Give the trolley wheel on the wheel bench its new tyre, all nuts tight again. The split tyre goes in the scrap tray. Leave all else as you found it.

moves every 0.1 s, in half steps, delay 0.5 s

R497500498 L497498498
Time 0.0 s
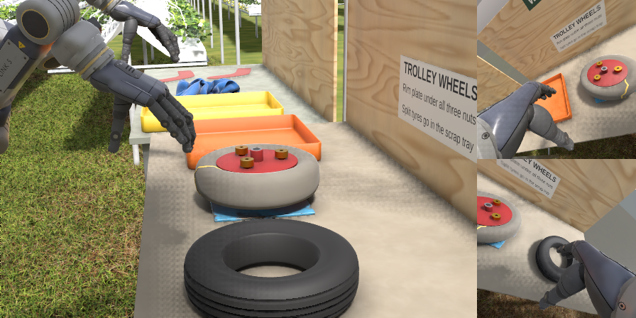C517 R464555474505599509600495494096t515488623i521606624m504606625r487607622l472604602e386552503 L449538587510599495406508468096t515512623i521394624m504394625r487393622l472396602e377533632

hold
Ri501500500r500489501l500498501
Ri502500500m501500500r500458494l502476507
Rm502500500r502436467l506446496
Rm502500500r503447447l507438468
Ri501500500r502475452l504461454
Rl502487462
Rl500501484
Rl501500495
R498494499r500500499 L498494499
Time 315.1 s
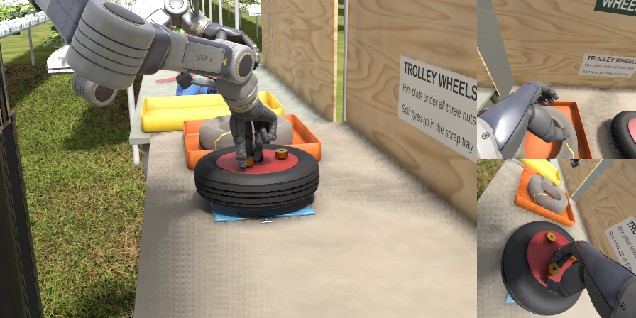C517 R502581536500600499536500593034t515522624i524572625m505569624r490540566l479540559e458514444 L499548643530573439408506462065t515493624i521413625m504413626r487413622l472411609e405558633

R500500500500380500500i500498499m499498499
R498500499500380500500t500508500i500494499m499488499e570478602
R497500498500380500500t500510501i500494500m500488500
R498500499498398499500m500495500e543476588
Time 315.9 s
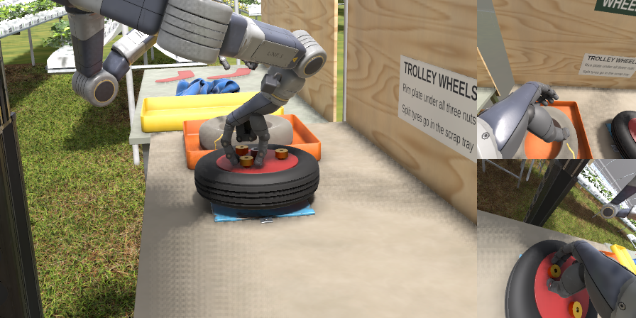C517 R501581537500600501409500541033t515523624i524570625m506571625r490540566l478539560e483511471 L499548643530573439408506462065t515493624i521413625m504413626r487413622l472411609e405558633

R498498496500598500500i498490497
R497498498500614500500t504524491m499488495r500500497l501501497e446524403
R497498498503620499500t505526491i499489497m500487495r500500497e435522398
R496496500503620499500t505528489i498487496m500485494l501501498
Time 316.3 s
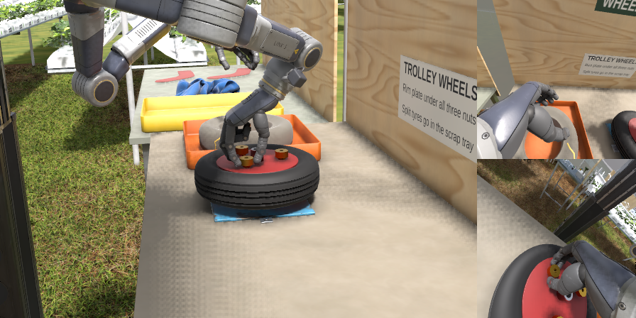C517 R501581537500600500401500488024t516527625i524566626m506565626r490540566l478539560e489507483 L499548644530573439408506462065t515493624i521413625m504413626r487413622l472411609e405558632

R496496500500620500500t505529488r500500497l500500498e419514413
R496496500502610501500t505530488l500500498
R497496501503596499500r500501497l500500498e447490448
R497496501500586500500e461488463
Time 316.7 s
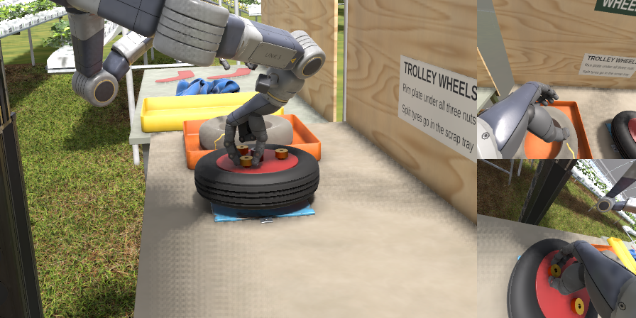C517 R501582537500600499419501559019t514530624i523565625m506564625r490540562l479539556e481512469 L499548643530573439408506462065t515493624i521413625m504413626r487413622l472411609e405558632

R497496501500582500500r500501498l500501498e451528478
R502496501500582500500e434572493
R505498499500584500500t510527490i499489496m497483492r499501499
R501498498499586502500t508524491i499489496r499501499l500501499
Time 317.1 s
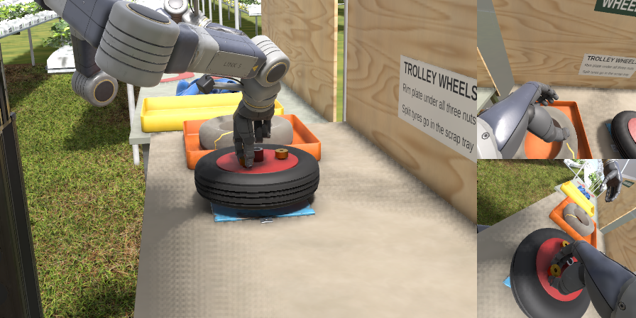C517 R501581537500600500491500600019t514530624i523564625m506564625r490540559l479540554e465515450 L499548643530573439408506462065t515493624i521413625m504413626r487413622l472411609e405558633

R497498498500592500500t505524491m499485493
R496500500498600499500t503525491r500501499
R495500501498608499500t503527490i497487496r500502499
R495500501500608500500t502519494i498491498m500490496r500501500
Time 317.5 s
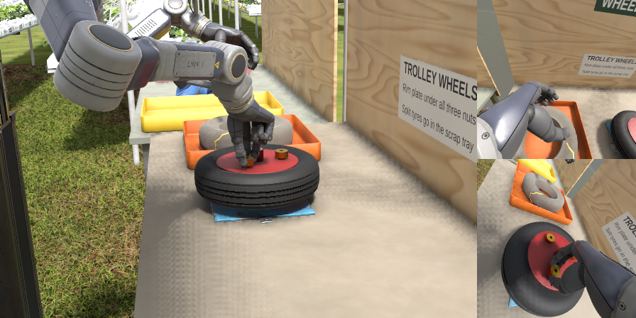C517 R501581537500600500549500587019t513530624i523564625m507565626r490541557l478541552e453521445 L499548643530573439408506462065t515493624i521413625m504413626r487413622l472411609e405558633

R497502501500588500500t500504499i500498499m500498499r500499500
R497502501497554501500t500499500i501501500m500501500
R496502500497502501500t501498500i500503500m500502500
R497500498500454500500t501497500i500504500m500503500
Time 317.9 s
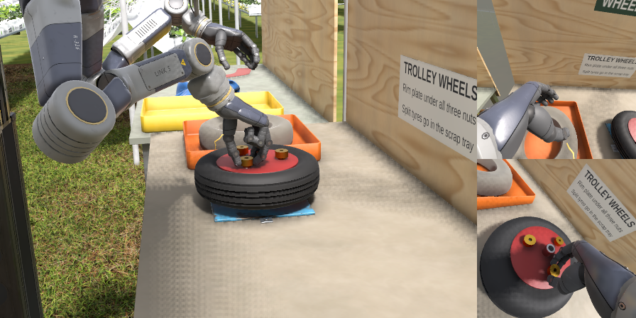C517 R501581536500600501594500534019t517530624i524564625m506563626r490542556l478542551e440541456 L499548643530573439408506462065t515493624i521413625m504413626r487413622l472411609e405558633

R498498496500414500500t501495500i500505500m500505500r500500501l500499501e519440393
R498498496499392502500t499493500i500505500m500508499r500499502l500499504
R499498497499394502500t499495500m500505499r500499506l501497504
R503496499500404500500i499502500r500499504l501499505
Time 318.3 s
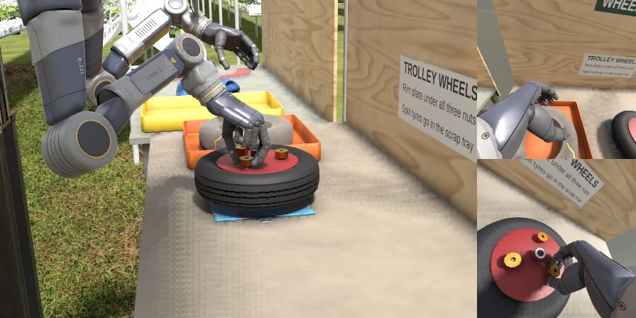C517 R501581537501600500598500482022t516528624i525566625m506566626r490541556l478542551e435556477 L499548644530573439408506462065t515493624i521413625m504413626r487413622l472411609e405558633

R502496501503410499500l500500502
R500496504503414499500t499500500m500499500r500501504l500500502
R498498503500418500500l500500502
R495500504500418500500e552458510
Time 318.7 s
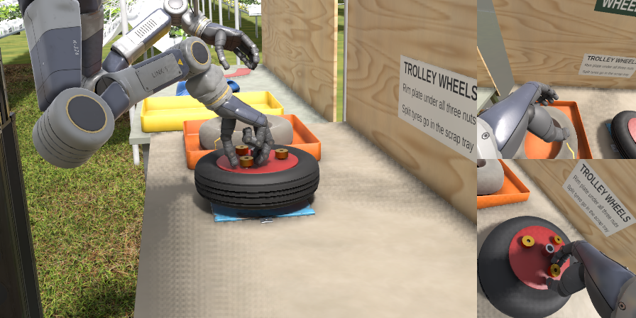C517 R500581536500600499589501545034t516523624i525571625m506572626r490541558l478541553e439545459 L499548643530573439408506462065t515493624i521413625m504413626r487413622l472411609e405558633

R491500507502414501500m501504501r500500502l501500502
R490500508502410501500m502508502
R490502508499400502500m502510502
R494502506499386502500m502508502l500500501e581492576
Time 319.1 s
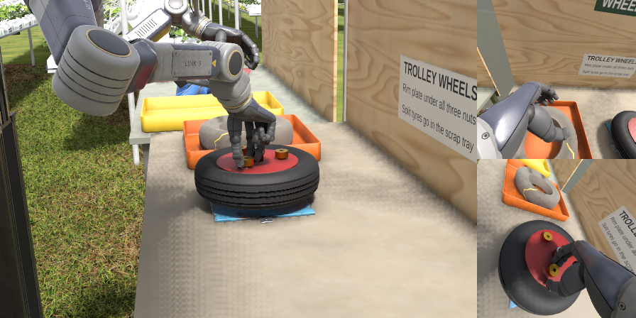C517 R501581536500600499549500587036t516521624i524572625m506572625r490540562l478540556e452522445 L499548643530573439408506462065t515493624i521413625m504413626r487413622l472411609e405558633

R496500502499380502500m500501500e587478589
R497500501500380500500t500504500i500497500m499496500
R498500499500380500500t500511500i500489500m499487499e570474602
R497500498498384499500t500507499i500497500m499496499
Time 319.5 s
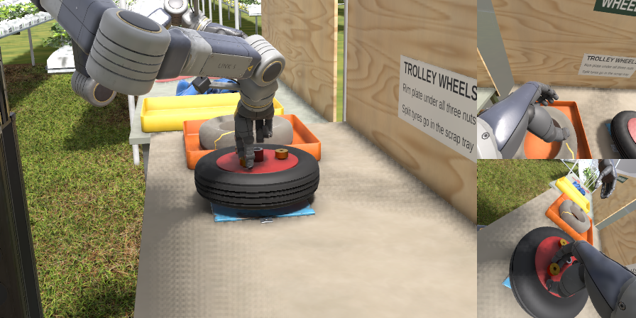C517 R501581536501600500489500599034t515521624i524573625m506568624r490541565l479539559e462517449 L499548643530573439408507462065t515493624i521413625m504413626r487413622l472411609e405558632

R497500498498406499500t500501500i500499500m500498500e539476579
R497500501500434500500t500500499i500499500m500498500
R497500498500484500500t501513497i499492498m500492498r500500499l500500499
R498500496498534499500t502525492i498486496m500487495r500500497l501500497
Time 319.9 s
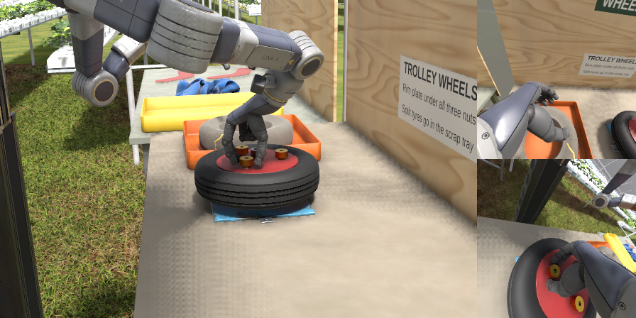C517 R501581537501600501411500545034t515523624i524571625m507573626r490541566l479539560e479514467 L499548643530573439408506462065t515493624i521413625m504413626r487413622l472411609e405558633

R498500496500576500500t503531488i498484495m499486494e476516446
R498498496500604500500m499488495r500500497
R496498495500618500500r500500497l501500498e442526403
R495498497502620501500t507528489l500500498
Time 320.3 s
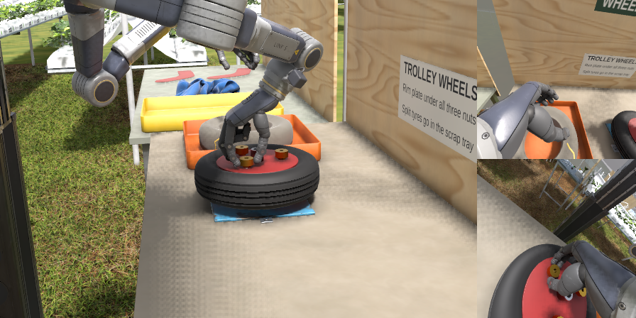C517 R501581537500600501401500486025t515527624i524567625m506567625r490541566l479539560e488509483 L499548644530573439408506462065t515493624i521413625m504413626r487413622l472411609e405558633

R494498499502620501500i497485495r500500497l500500498e421522406
R493496500500620500500r500500497l500500498
R495496501501610498500
R495496501503600499500r500501497l500501498e431516452
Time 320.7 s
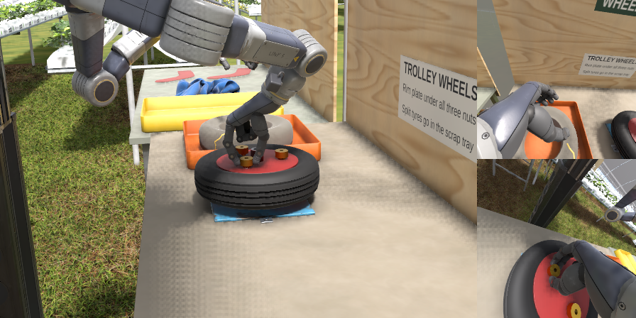C517 R501581537501600500406501535019t513530623i524564625m506563624r490541563l479539557e483512473 L499548644530573439408506462065t515493624i521413625m504413626r487413622l472411609e405558632

R495496501503594499500e424548476
R500496500502592501500t510529489l500501498e426566496
R507498500499592502500
R504500500499592502500t508527489m499484492r499501499l500501499e439580531
